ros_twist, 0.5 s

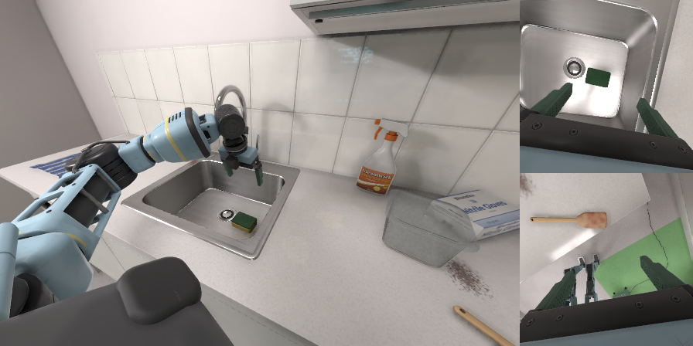R 426 -358 1146, 0 0 -100, 0 -100 0, 110. L 526 438 1002, 26 7 -96, 25 -97 -1, 110. Camera 188 60 1316, 64 58 -51, 67 -74 0

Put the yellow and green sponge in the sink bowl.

finished: true
